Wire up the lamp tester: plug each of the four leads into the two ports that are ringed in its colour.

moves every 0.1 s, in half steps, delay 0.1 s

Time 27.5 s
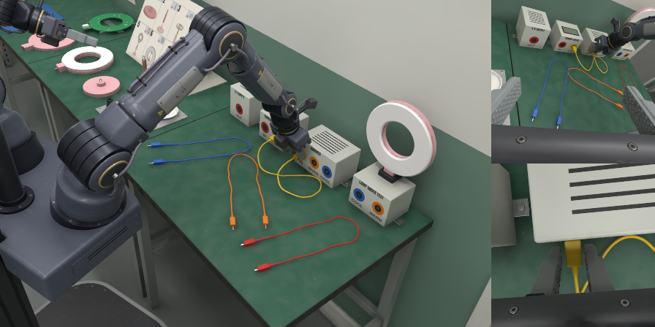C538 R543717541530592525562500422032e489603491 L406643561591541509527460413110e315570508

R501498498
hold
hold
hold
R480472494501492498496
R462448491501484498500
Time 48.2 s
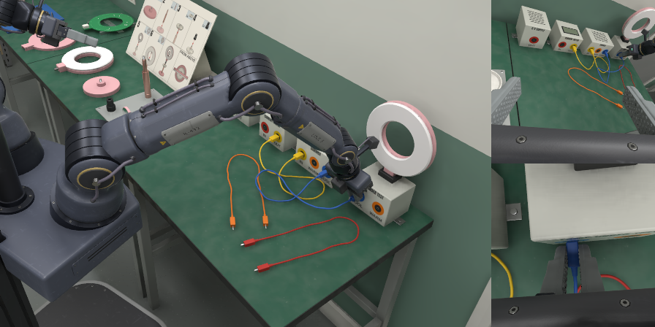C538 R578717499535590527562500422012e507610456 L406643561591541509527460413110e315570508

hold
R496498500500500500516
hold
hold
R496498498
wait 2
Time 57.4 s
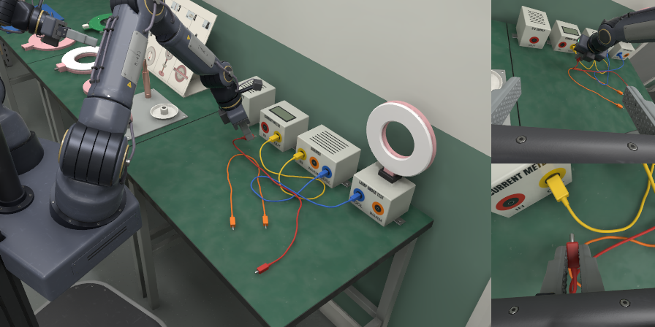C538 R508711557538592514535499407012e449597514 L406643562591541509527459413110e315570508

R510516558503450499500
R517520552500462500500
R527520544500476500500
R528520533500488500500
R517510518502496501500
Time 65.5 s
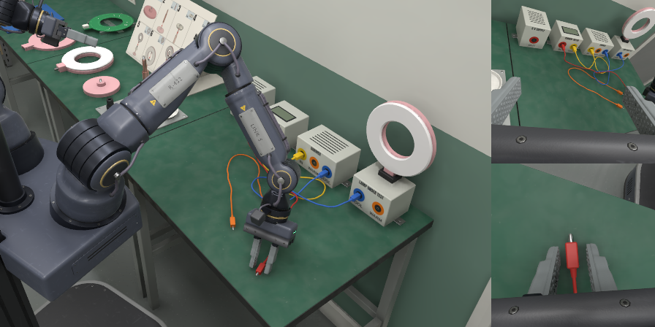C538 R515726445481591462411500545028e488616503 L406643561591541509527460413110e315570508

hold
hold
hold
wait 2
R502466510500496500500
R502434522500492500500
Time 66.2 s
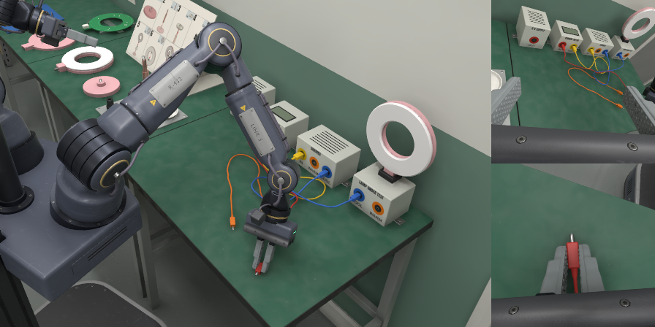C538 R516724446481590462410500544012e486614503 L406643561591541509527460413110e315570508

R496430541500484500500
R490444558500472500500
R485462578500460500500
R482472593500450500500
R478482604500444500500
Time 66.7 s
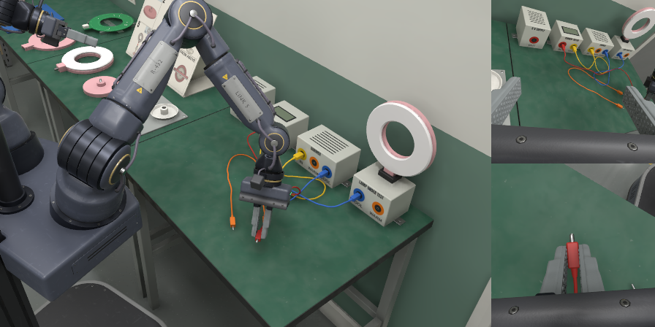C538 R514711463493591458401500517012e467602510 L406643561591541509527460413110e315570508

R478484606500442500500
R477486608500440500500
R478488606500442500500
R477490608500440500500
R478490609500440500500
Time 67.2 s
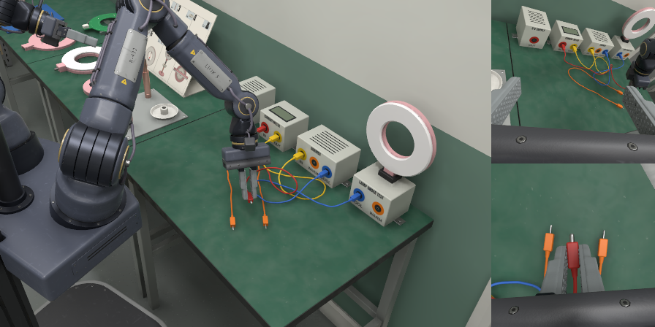C538 R508708491515590460407500464012e444598516 L406643561591541509527460413110e315570508

R477492610500440500500
R477494610499440502500
R478496613500438500500
R477498610502440501500
R476500612502440501500
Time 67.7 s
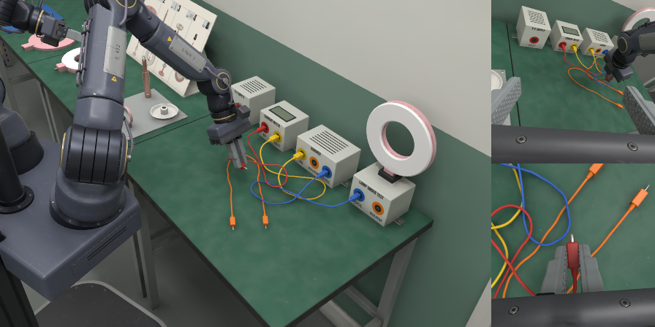C538 R502706521534590474440499420012e430598517 L406643561591541509527459413110e315570508

R476502612500438500500
R477504610500438500500
R477506615502438501500
R477508615502438501500
R477510610500438500500
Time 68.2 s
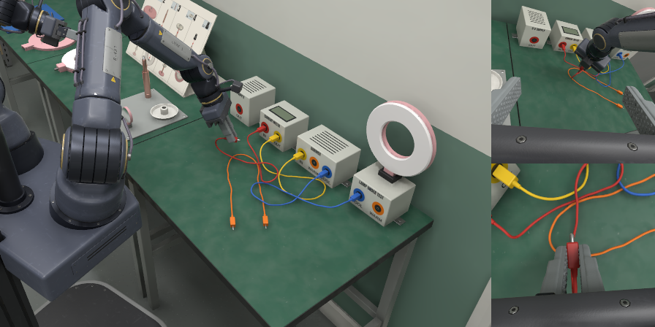C538 R496708552543590496493499400012e428600518 L406643562591541509527459413110e315570508

R478512613500436500500
R479512611500438500500
R479514611502440501500
R483516604502444501500
R495520595502452501500
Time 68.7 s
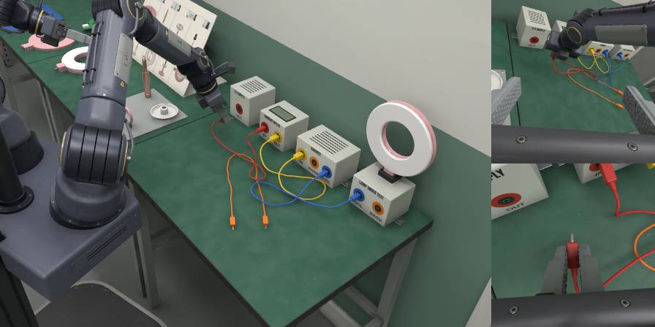C538 R490712582538590519547498412012e436606522 L406643562591541509527459413110e315570508

R507520576502466501500
R519520558502478501500
R525518538
R517510518500496500500
R506502506
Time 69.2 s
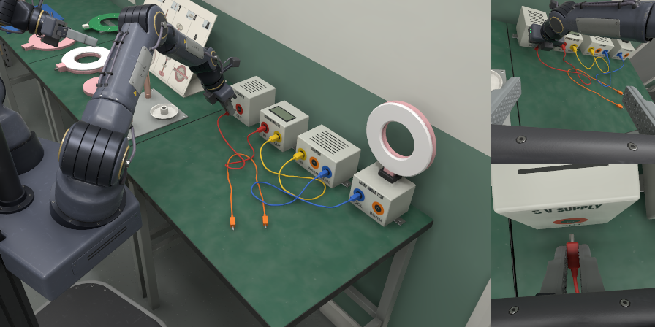C538 R494717596534591525563498422012e446616526 L406643562591541509527459413110e315570508

R501498498
hold
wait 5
R504496500
R508496502
R510498503
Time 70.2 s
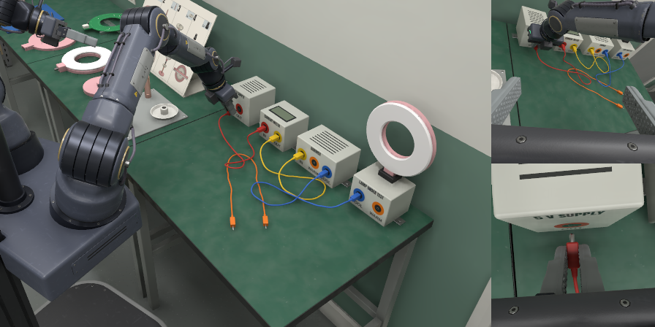C538 R495717597534591525563498422012e447616526 L406643562591541509527459413110e315570508

R508498502
R508498502
R509498505
R510498507
R515498510
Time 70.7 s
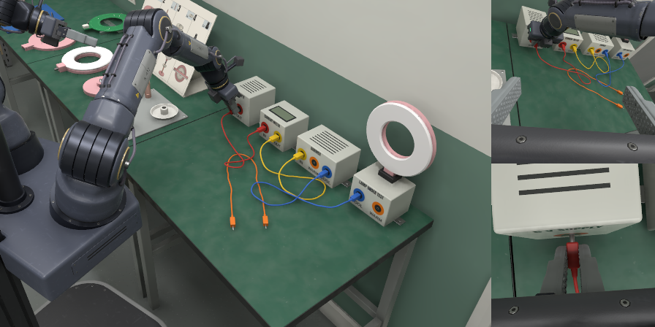C538 R496717598534591525563498422012e449618526 L406643561591541509527459413110e315570508

R518498512
R522498514
R518498512
hold
R508498502
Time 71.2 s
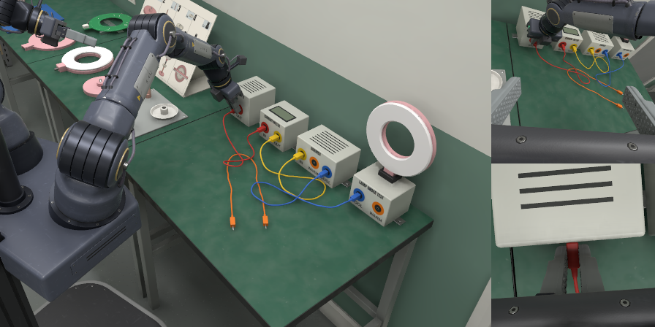C538 R498717599533591524563498422012e450620526 L406643561591541509527459413110e315569508

R500498496
R498498495
hold
hold
R498498495500500500516
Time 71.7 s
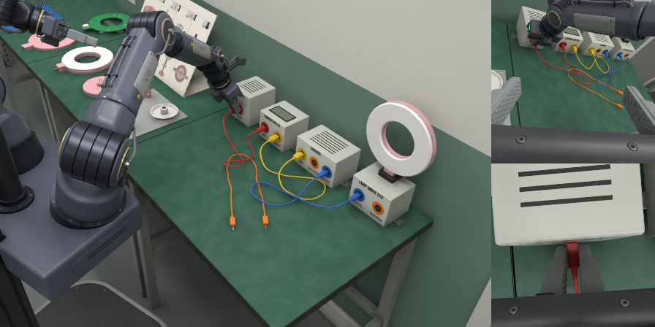C538 R498717599534591526563498422012e449619526 L406643562591541509527459413110e315570508

hold
hold
hold
hold
hold
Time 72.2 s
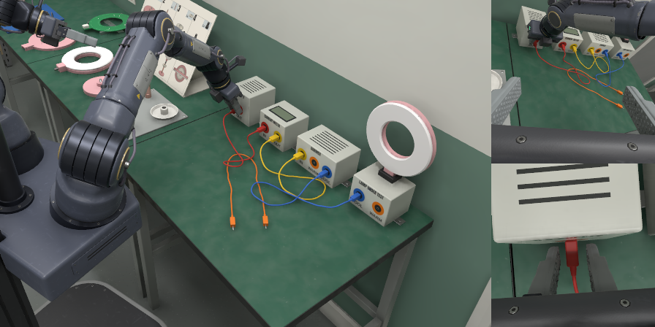C538 R497717598534591526563498422028e449618526 L406643561591541509527459413110e315570508

hold
R492472480500508500500
R488448459500516500500
R492448439501528498500
R505470423500540500500
R515486408500552500500
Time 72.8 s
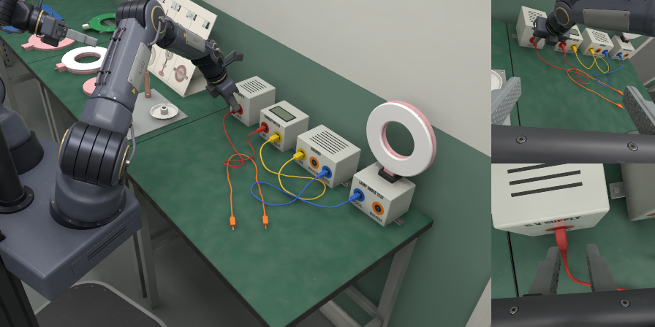C538 R496709589538590521551498414028e442608522 L406643561591541509527459413110e315570508

R522496399500558500500
R524500395500562500500
R525500393500562500500
R527502394500562500500
R527502394500564500500
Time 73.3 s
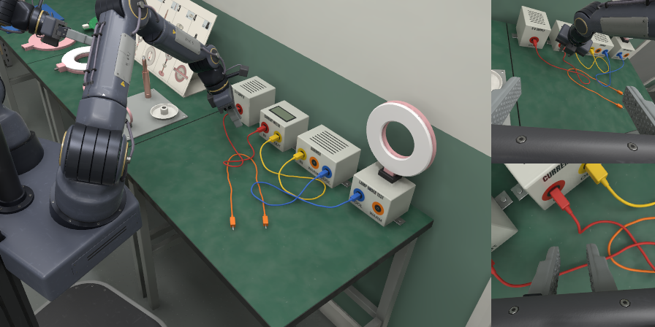C538 R502708563543590499499499400028e435604521 L406643562591541509527459413110e315570508

R525502393500564500500
R523502392500564500500
R524502395500562500500e510506503
R527502394498562499500
R527502394498562499500
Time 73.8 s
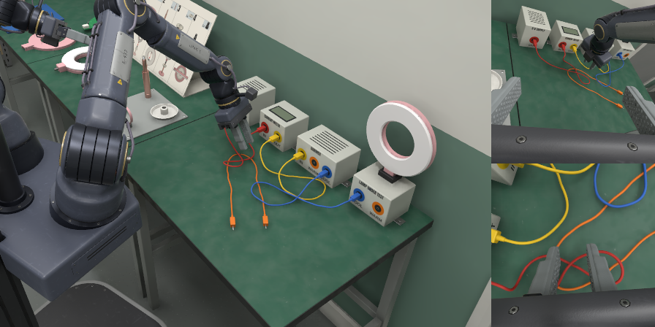C538 R508709535535590476444500417028e437604521 L406643561591541509527459413110e315570508

R524502395500562500500
R525502393500562500500
R525502393500562500500
R524504395500560500500
R523508401500556500500
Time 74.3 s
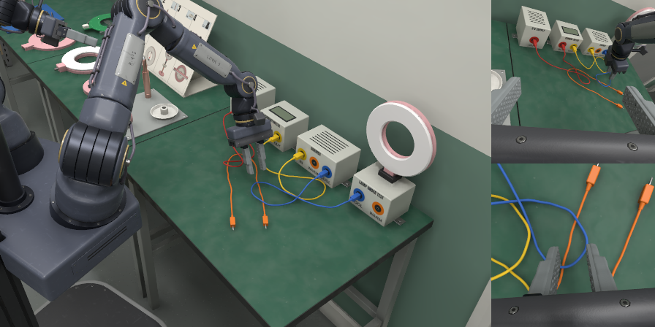C538 R515710508517590460408500461028e449605520 L406643561591541509527459413110e315570508

R519518408500550500500
R518524419498542499500
R509518453498522499500
R502506483
hold
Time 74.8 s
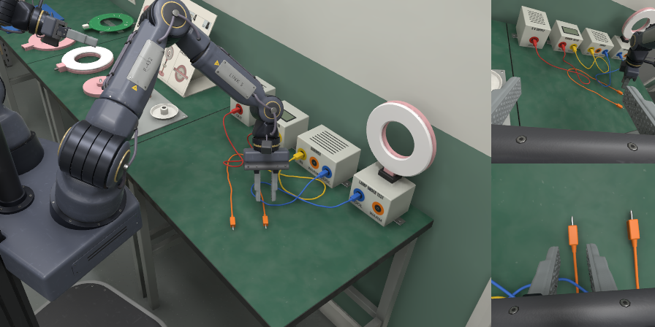C538 R519714489502590457400500494028e459609518 L406643561591541509527460413110e315570508

hold
R499520488500500500500
R501542480502502501500
R502548476
R501544478
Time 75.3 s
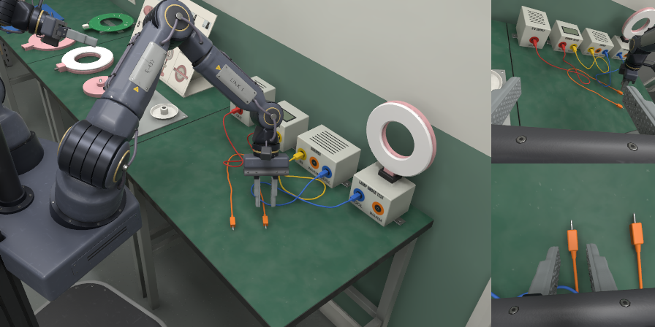C538 R519720487502590457400499495028e463613519 L406643561591541509527459413110e315570508

R500534484
R499524488
R499510493501500498500
hold
hold
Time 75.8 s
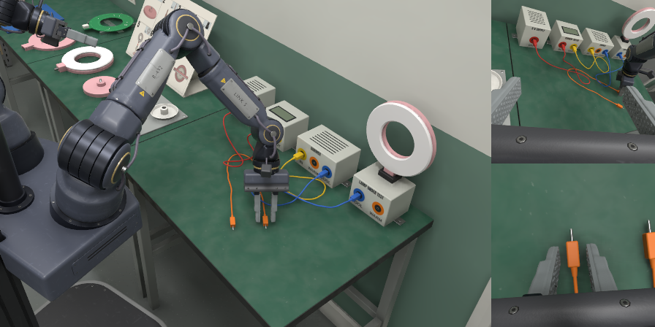C538 R519726484502590457400500495028e466616519 L406643561591541509527460413110e315570508

R500498500500500500472
R500500500
hold
hold
hold
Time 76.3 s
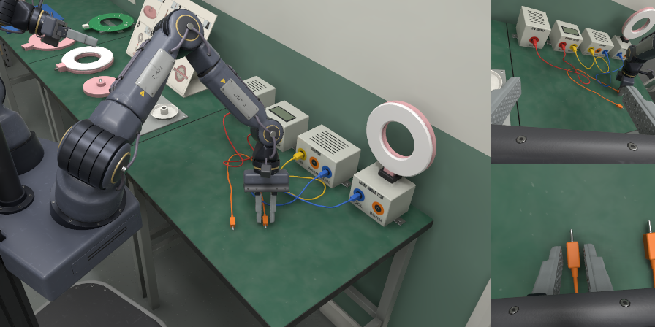C538 R519726484502590457400500495013e466616519 L406643561591541509527459413110e315570508

hold
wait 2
R501466507500496500500
R501434514500490500500
R506428523500480500500
R509446525500468500500
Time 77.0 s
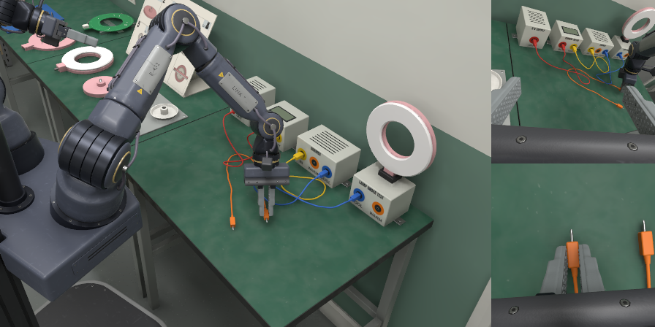C538 R520718486505590457401500490012e461609518 L406643561591541509527460413110e315570508

R516464529500454500500
R521476534500444500500
R522484535498438499500
R523486537498434499500
R521490536500436500500
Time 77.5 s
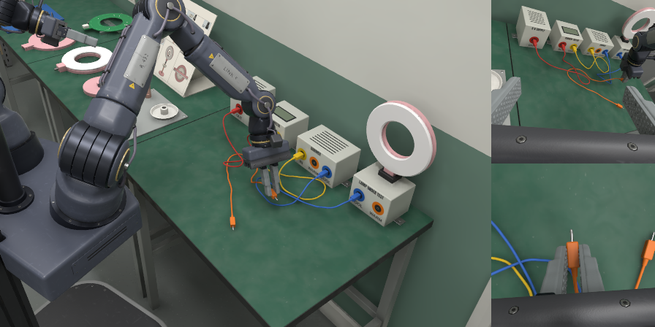C538 R525710495523590463416500446012e455601515 L406643561591541509527459413110e315570508

R523492537502436501500
R521494536503436499500
R521494536501434498500
R521496536500436500500
R522500535500438500500
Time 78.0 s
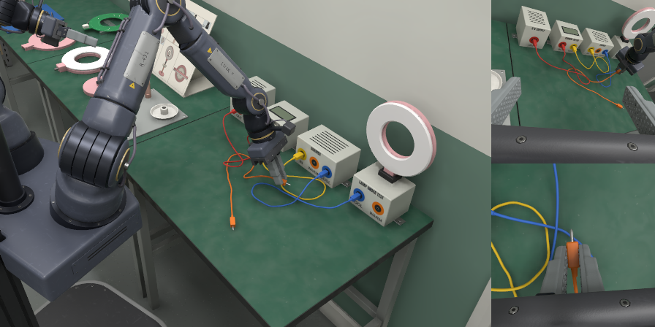C538 R531709505540590483461500408012e460594508 L406643561591541509527459413110e315570508

R524502536501436498500
R524504536501434498500
R521506536500436500500
R521508536500436500500
R521510536502438501500
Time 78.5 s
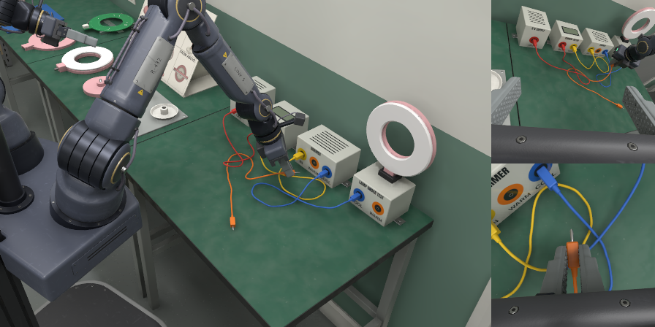C538 R537710515543590508519499402012e474591495 L406643561591541509527459413110e315570508

R524512536502440501500
R529514536501450498500
R531516535501462498500
R532518533502478501500
R532518529502488501500
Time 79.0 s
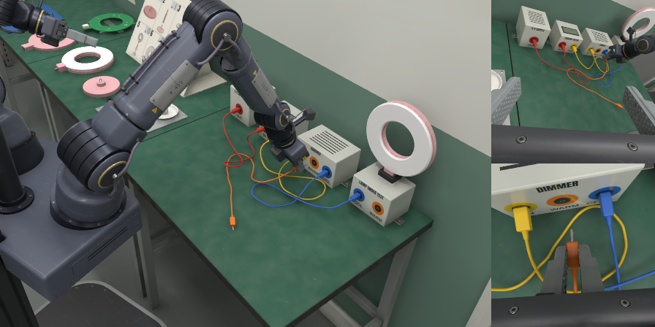C538 R544714525536590526560499420012e492597481 L406643561591541509527460413110e315570508

R518512517
R504502505
hold
hold
hold
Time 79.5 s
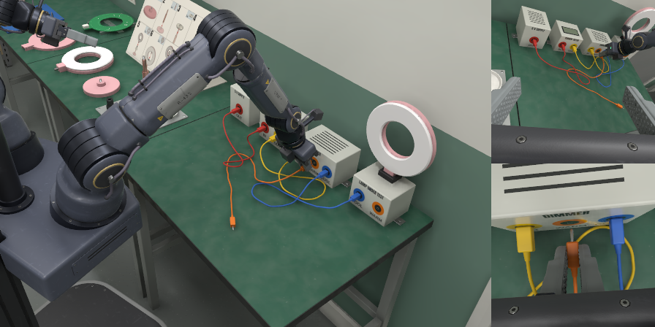C538 R548716528535590528562500422012e494600480 L406643561591541509527460413110e315570508

hold
R497500501
hold
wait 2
R502498501499498502500
R505498503
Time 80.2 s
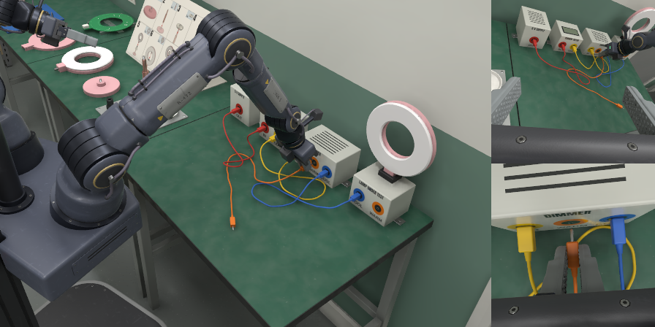C538 R548717528534590528562500422012e494601480 L406643561591541509527460413110e315570508

R505500503
R505500503
R506498506
R506498506
R510498510
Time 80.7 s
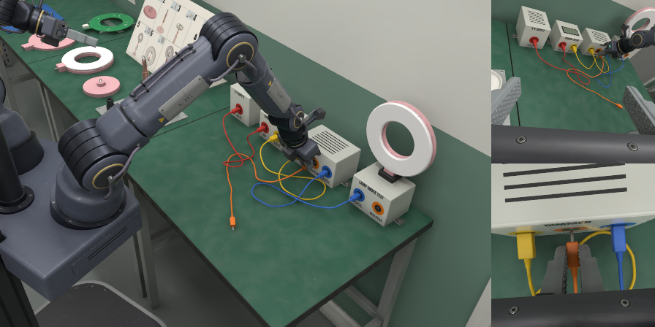C538 R550717530533590528563500422012e495602480 L406643561591541509527460413110e315570508

R516498513
R519498515
R521498516
R519498515
R513498509
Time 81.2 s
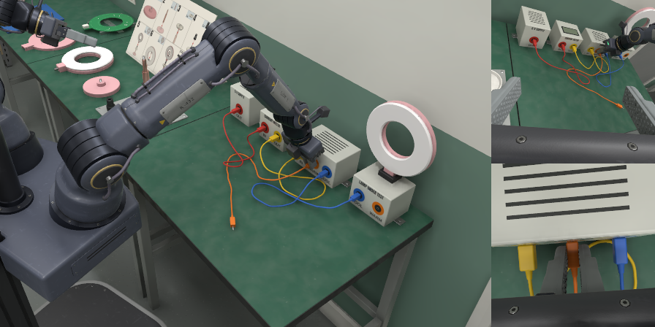C538 R552717531532591526563500422012e497604480 L406643561591541509527460413110e315569508

R505498503
R497498496
R496498495
hold
hold
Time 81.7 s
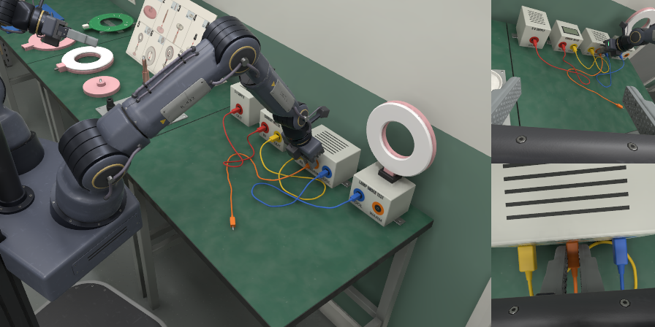C538 R552717531533590528563500422012e496603480 L406643562591541509527459413110e315570508

R496498498500500500516
hold
hold
hold
hold
hold
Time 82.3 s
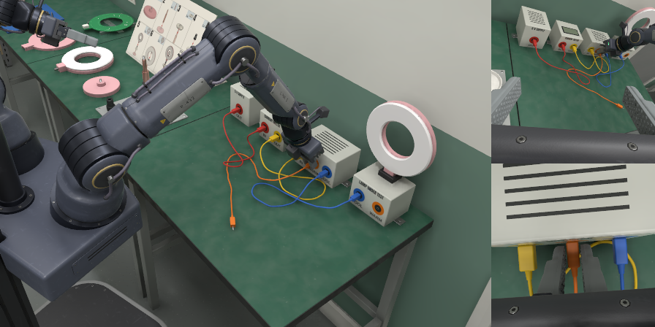C538 R552717531533590528563500422028e496603480 L406643561591541509527460413110e315570508

hold
hold
R484472487500508500500
R468450474500516500500
R457448470500526500500
R454470467500538500500
